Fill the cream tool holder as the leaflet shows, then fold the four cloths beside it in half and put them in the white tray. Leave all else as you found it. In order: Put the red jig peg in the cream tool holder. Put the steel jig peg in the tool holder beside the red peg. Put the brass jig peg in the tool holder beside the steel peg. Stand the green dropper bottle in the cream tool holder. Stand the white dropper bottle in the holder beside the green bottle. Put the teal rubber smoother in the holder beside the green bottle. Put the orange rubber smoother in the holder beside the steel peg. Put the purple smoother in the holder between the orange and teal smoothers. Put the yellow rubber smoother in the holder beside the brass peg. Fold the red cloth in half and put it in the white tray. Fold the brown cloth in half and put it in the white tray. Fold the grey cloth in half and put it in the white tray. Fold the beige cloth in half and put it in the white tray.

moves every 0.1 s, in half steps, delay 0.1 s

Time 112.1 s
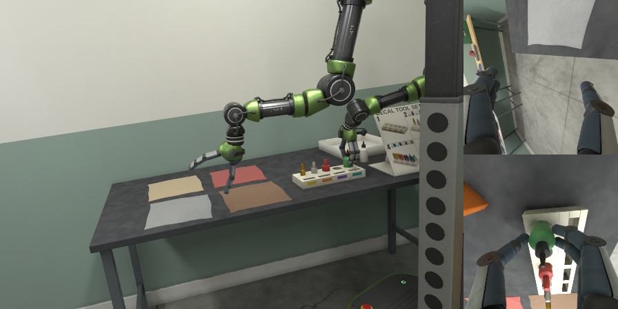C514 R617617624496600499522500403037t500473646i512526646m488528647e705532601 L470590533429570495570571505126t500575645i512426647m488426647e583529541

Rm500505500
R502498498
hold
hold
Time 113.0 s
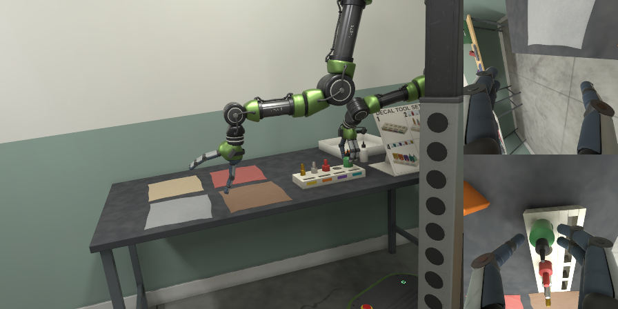C514 R617614624496600499522500403051t500465645i512534646m488534647e705532601 L470590533429570495570571505126t500575645i512426647m488426647e583529541

R501406508501508492500
R500404520499514492500
R501424537500522490500
R503450551500530490500
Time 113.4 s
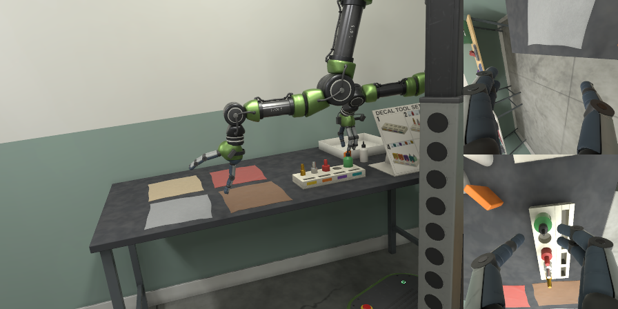C514 R617599625499600499519499402051t500465645i512534646m488534647e706532601 L470590533429570495570571505126t500575645i512426647m488426647e583529541

R503474562500536488500
R504486566500538490500
R504488566500538490500
R504490566500538490500
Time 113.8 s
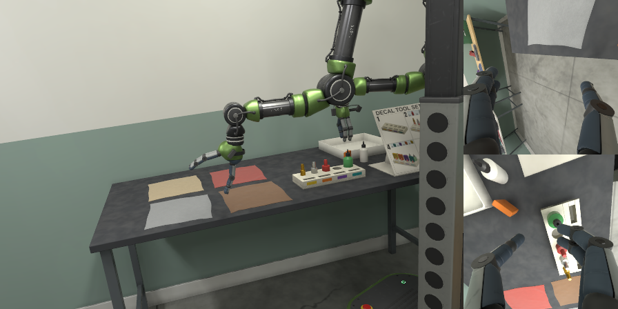C514 R617592635506600498499498400051t500465645i512534646m488534647e698532602 L470590533429570495570571505126t500575645i512426647m488426647e583529541

R504488564500538490500
R504490564498538489500
R505490562498538489500
R509492561498538489500
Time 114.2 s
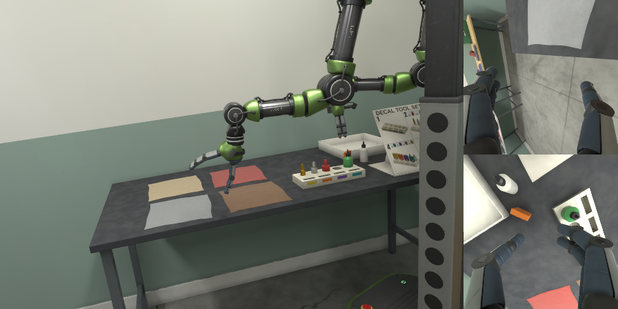C514 R617590646511599495476498403051t500465645i512534646m488534647e689532605 L470590533429570495570571505126t500575645i512426647m488426647e583529541

R519496552500538490500
R533502543499538492500
R547508531499538494500
R559510523497538495500
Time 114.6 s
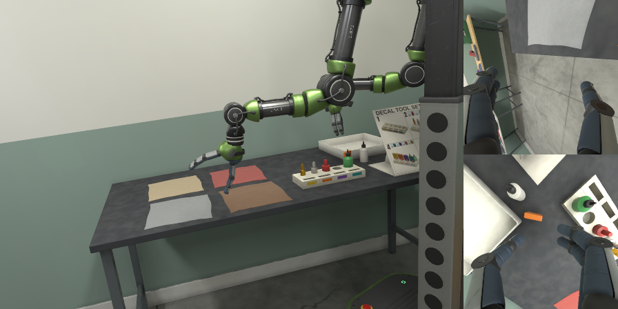C514 R620590656515598491454499411051t500465645i512534646m488534647e682530609 L470590533429570495570571505126t500575645i512426647m488426647e583530541

R564514516497538495500
R566516514497538495500
R566516514497538495500
R567518512497538495500
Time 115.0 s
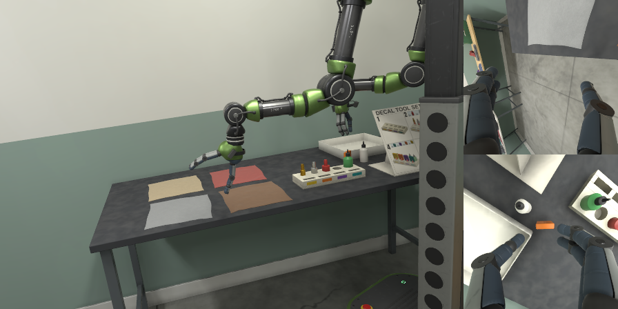C514 R630592659515598485435499424051t500465645i512534646m488534647e684531610 L470590533429570495570571505126t500575645i512426647m488426647e583530541

R566522508497538495500
R562526503499538496500
R553532498498536498500
R545534490500532498500
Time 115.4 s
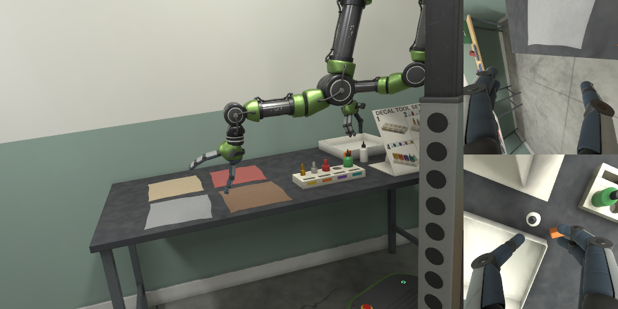C514 R641596661514597480419499441051t500465645i512534646m488534647e687531610 L470590533429570495570571505126t500575645i512426647m488426647e583529541

R533532488500524500500
R522524490500518500500
R513514494
hold
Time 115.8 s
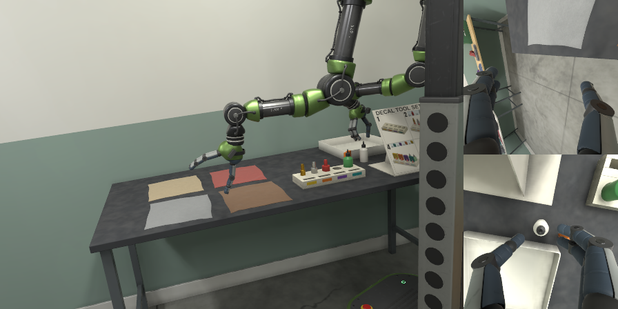C514 R647601659511597478411500455051t500465645i512534646m488534647e690531608 L470590533429570495570571505126t500575645i512426647m488426647e583529541

R504500499500502500500
hold
hold
R502504498500506500500
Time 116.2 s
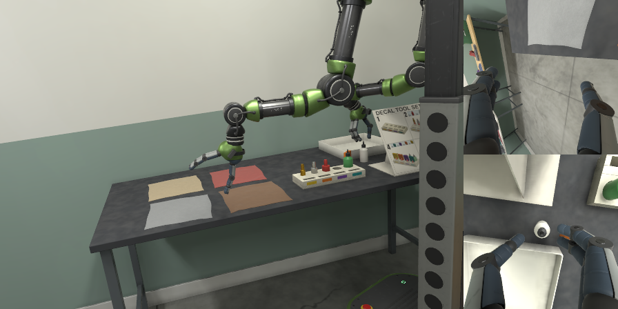C514 R647602659510597478410500457051t500465645i512534646m488534647e690531608 L470590533429570495570571505126t500575645i512426647m488426647e583529541

R502512498500512500500
R502520498500518500500
R502524498500522500500
R504528499502528500500
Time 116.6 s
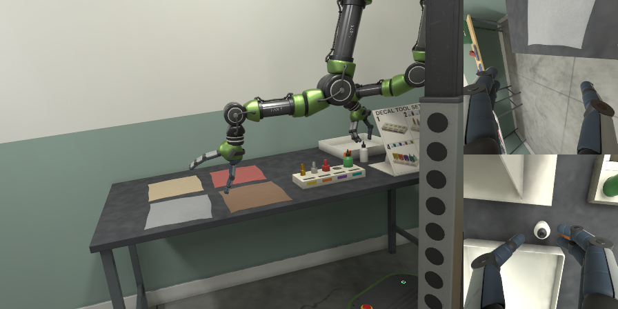C514 R647604659509597477407500463051t500465645i512534646m488534647e689531609 L470590533429570495570571505126t500575645i512426647m488426647e583529541

R504532499502532500500i500500501
R504536499502532500500
R504540499500530500500t500501500m500499500
R502540498500526500500i500499500
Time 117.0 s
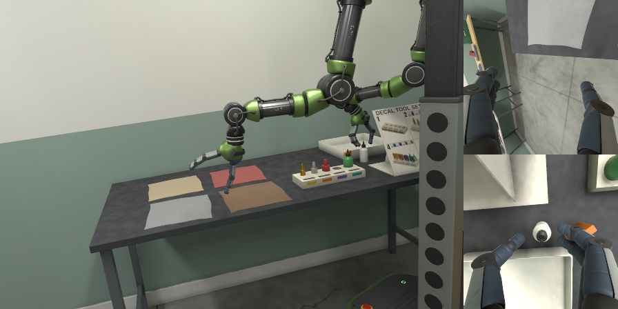C514 R647609659505597477402500479051t500465645i512534647m488534647e688531611 L470590533429570495570571505126t500575645i512426647m488426647e583529541

R502538498500524500500
R502530498500518500500
R504522499500514500500
R502512500
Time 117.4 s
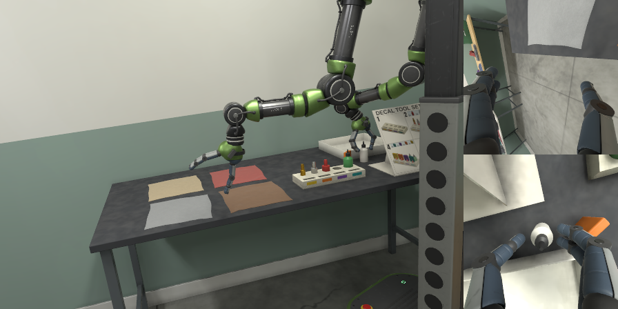C514 R647616659502597476400501494050t500466646i512534647m488533647e686531614 L470590533429570495570571505126t500575645i512426647m488426647e583529541

hold
hold
hold
R502504500500500502500
R502506500
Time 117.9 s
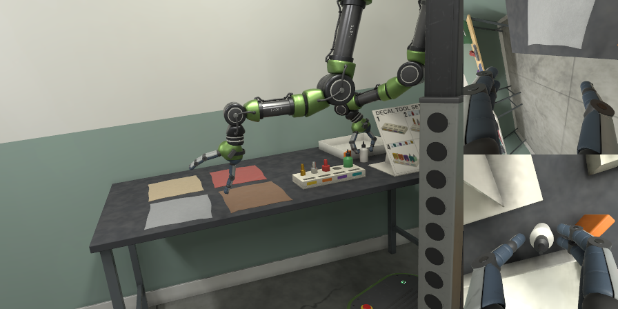C514 R647618659501597476400500497050t500466646i512534647m488533647e685530615 L470590533429570495570571505126t500575645i512426647m488426647e583529541

R502506500
hold
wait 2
Rt500504500i500496500m500496500
Rt500505500i500495500m500495500
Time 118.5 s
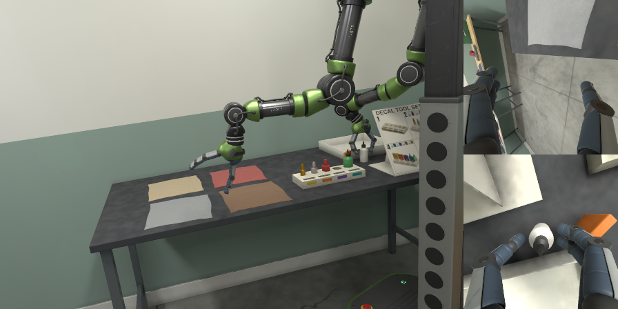C514 R647619659500597476400500497050t500466646i512533647m488533647e685530615 L470590533429570495570571505126t500575645i512426647m488426647e583529541

Rt500505500i500495500m500495500
Rt500505500i500495500m500495500
Rt500505500i500495500m500495500
Rt500505500i500494500m500495500
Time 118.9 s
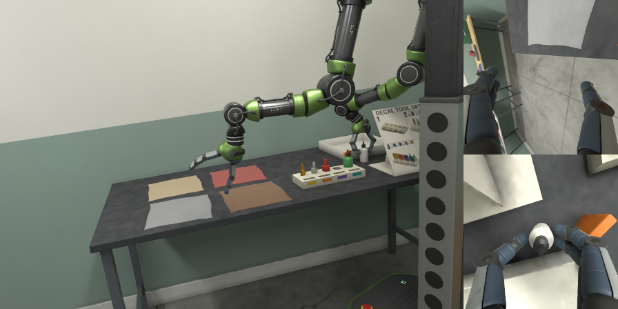C514 R647619659500597476400500497038t500472646i512528647m488527647e685530615 L470590533429570495570571505126t500575645i512426647m488426647e583529541

Rt500505500i500495500m500495500
Rt500502500i500495500m500495500
Rt500500499i500498500m500500499
R502500500t500505499i500497499m500497499
Rt500510497i500495498m500494498
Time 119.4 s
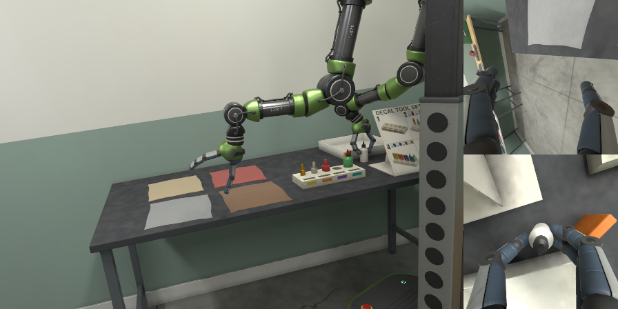C514 R647619659500597476400500497031t500474646i512523647m488523647e685530615 L470590533429570495570571505126t500575645i512426647m488426647e583529541

Rt500513496i500492497m500491497
Rm500491498
Rt500510497
Ri500492498
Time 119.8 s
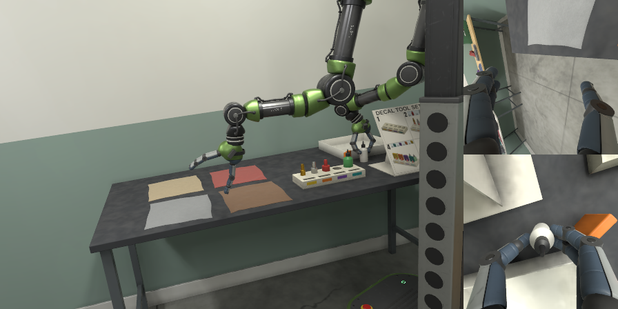C514 R647619659500597476400500497028t500477645i512522646m488523646e685530615 L470590533429570495570571505126t500575645i512426647m488426647e583529541

hold
hold
R502488500500492500500
R502474500500486500500
R502458500500476500500
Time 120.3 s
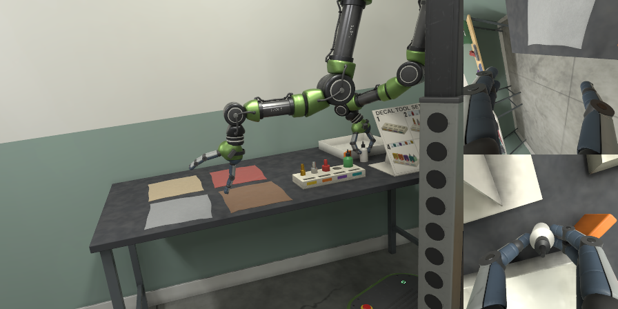C514 R647619659501597476400500496028t500477645i512522646m488523647e685530615 L470590533429570495570571505126t500575645i512426647m488426647e583529541

R500448500500470500500
R498440500500464500500
R496438499500462500500
R490440500500460500500
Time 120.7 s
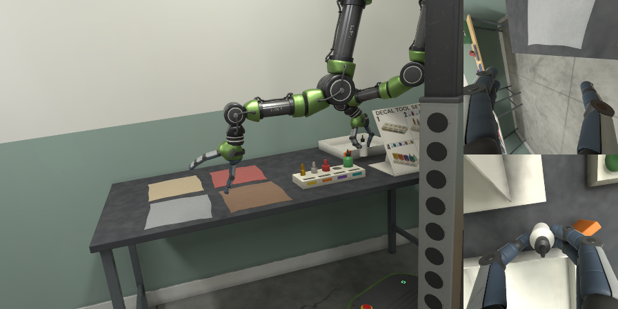C514 R647610659505597476402500480028t500477645i512522647m488523647e687531612 L470590533429570495570571505126t500575645i512426647m488426647e583529541

R480446500500458500500
R472452499500458500500
R466456498500460500500
R464458497500460500500
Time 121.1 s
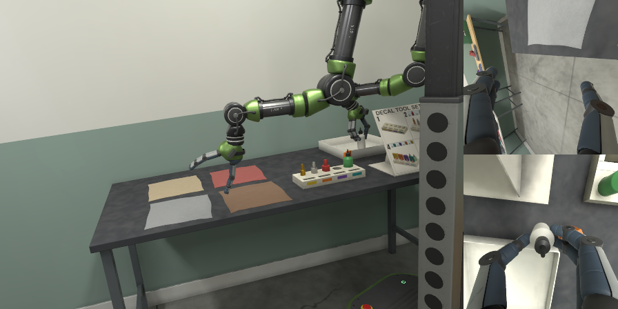C514 R644601659510597478410500457028t500477645i512522647m488523647e688531610 L470590533429570495570571505126t500575645i512426647m488426647e583529541

R462458497500460500500
R459462492500460500500
R454466487500460502500
R447472480500458502500
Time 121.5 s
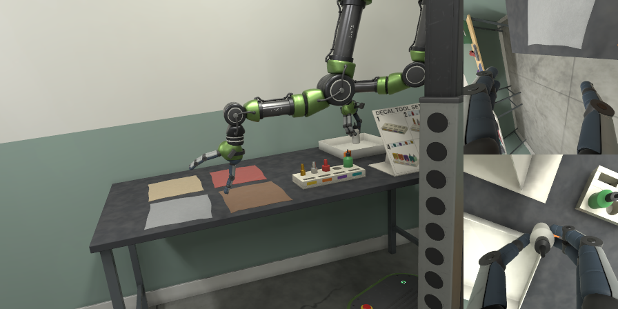C514 R637594659516597481423500436028t500477645i512522647m488523647e686531610 L470590533429570495570571505126t500575645i512426647m488426647e583529541

R442478475500458502500
R437482468502460500500
R435484466500460500500
R434484463500460500500
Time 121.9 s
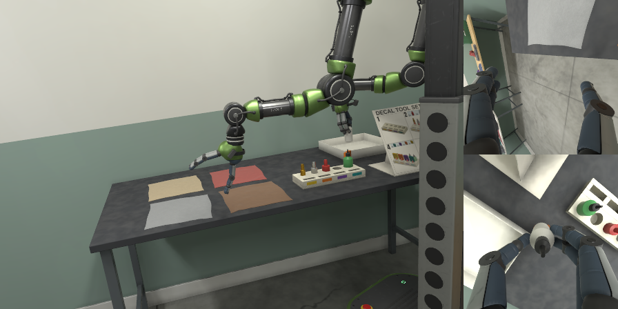C514 R627590655520597486441500419028t500477645i512522647m488523647e683531609 L470590533429570495570571505126t500575645i512426647m488426647e583529541

R434484463500460502500
R434486463500460502500
R434486463500460502500
R438488460500458500500
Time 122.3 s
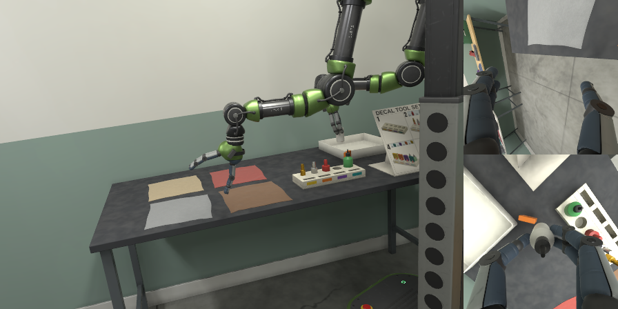C514 R615587649522597491463500407028t500477645i512522647m488523647e677530609 L470590533429570495570571505126t500575645i512426647m488426647e583530541

R446492453500458502500
R460500444500460502500i500491497m500490497
R474506432499460504500
R488514421499460504500
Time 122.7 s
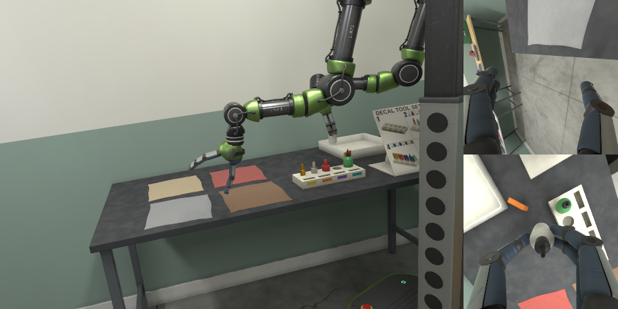C514 R605586641524597497487500401028t500477645i512522646m488523647e674529607 L470590533429570495570571505126t500575645i512426647m488426647e583530541

R500522413499460504500
R506536412499462504500
R507552420499464504500
R504568444499476504500
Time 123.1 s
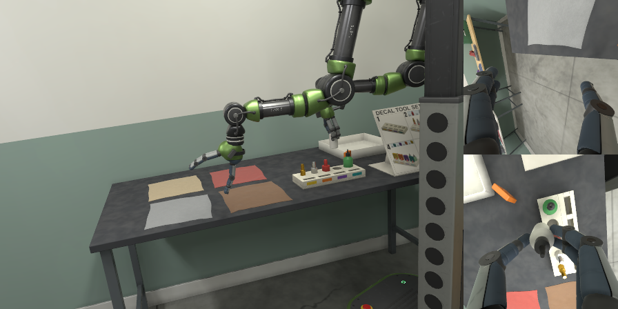C514 R603590627522597503511500401028t500477645i512522646m488523647e679530603 L470590533429570495570571505126t500575645i512426647m488426647e583530541

R504578470499486504500
R502568490
R502552498
R502530498
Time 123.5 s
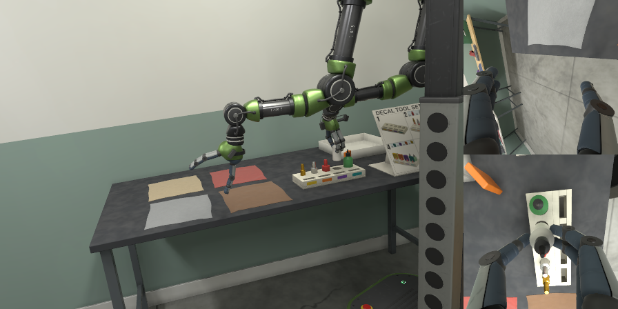C514 R603602620520598505522501403028t500477645i512522646m488523647e681531601 L470590533429570495570571505126t500575645i512426647m488426647e583530541

hold
hold
hold
R502502500
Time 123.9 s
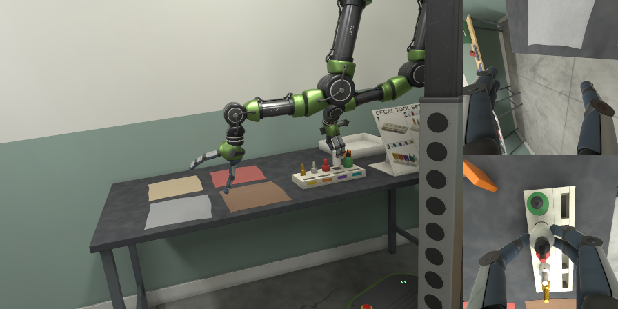C514 R603606620520598505522500403028t500477645i512522646m488523647e680530601 L470590533429570495570571505126t500575645i512426647m488426647e583530541

R502508502498500498500
R500512502
R500514500
R500512500
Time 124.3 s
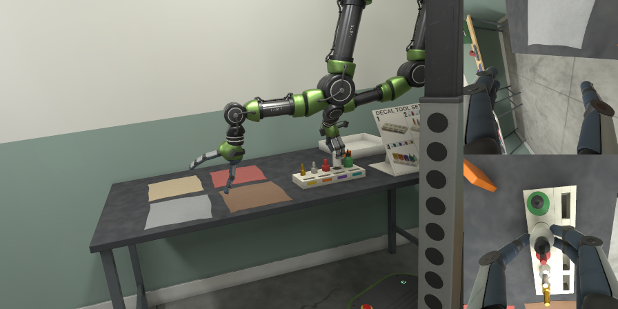C514 R603608620521598504522500403028t500477645i512522646m488523647e679530602 L470590533429570495570571505126t500575645i512426647m488426647e583530541

R502510500498500500500
R502506500
hold
hold
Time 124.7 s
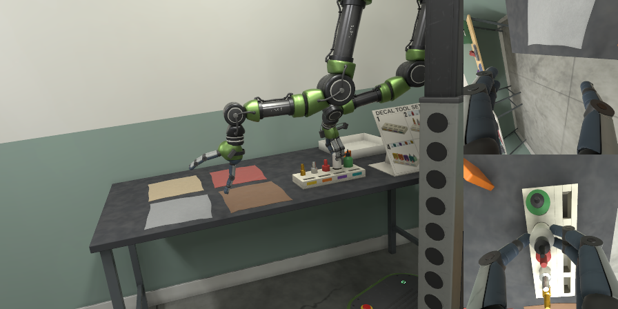C514 R603610620521598503522499403028t500477645i512522646m488523647e678530602 L470590533429570495570571505126t500575645i512426647m488426647e583530541

hold
R502500500
R502504500
R502506500
R502510498
R502512498
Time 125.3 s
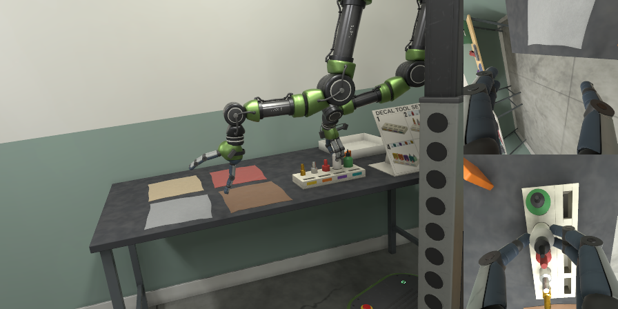C514 R603611620521598503522498403028t500477645i512522646m488523647e677530602 L470590533429570495570571505126t500575645i512426647m488426647e583530541

R502516498
R504518501
R504518501
R502518500
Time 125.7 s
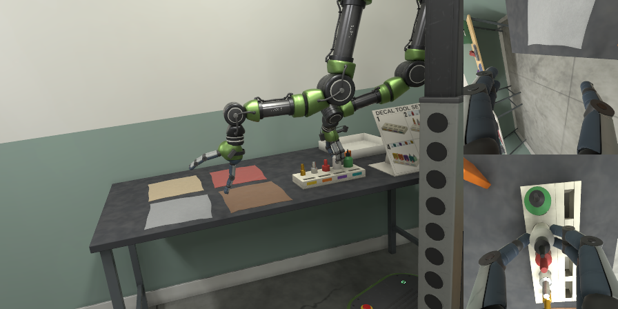C514 R603613620521598503522499403028t500477645i512522646m488523647e676530602 L470590533429570495570571505126t500575645i512426647m488426647e583530541

R502516498
R502514498
R502510498
hold
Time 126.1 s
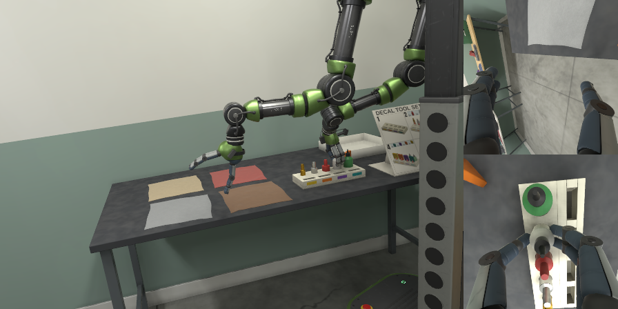C514 R603617620521598503522498402028t500477645i512522646m488523647e675529602 L470590533429570495570571505126t500575645i512426647m488426647e583530541

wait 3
Rt500507499i500494499m500492498
R502498500t500502500i500498500m500497500
Rt500499500i500501500m500501500
Rt500498500i500502500m500502500
Rt500497500i500503500m500503500
Rt500496500i500504500m500504500
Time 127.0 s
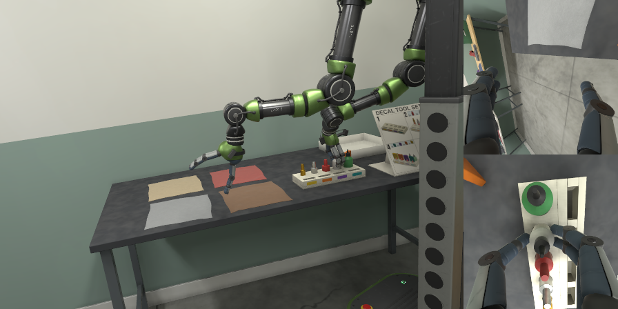C514 R603617620521598503522499403032t500475645i512524647m488525647e675529602 L470590533429570495570571505126t500575645i512426647m488426647e583530541

Rt500493500i500507500m500507500
hold
hold
Rt500498500i500502500
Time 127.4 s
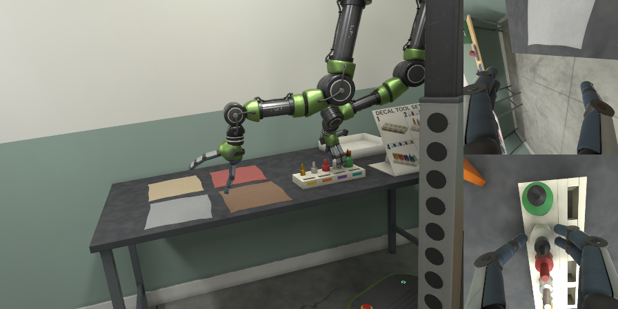C514 R603617620521598503522499403044t500469645i512530647m488531647e675529602 L470590533429570495570571505126t500575645i512426647m488426647e583530541

hold
hold
R502480498
R502458498
R502430498502500500500
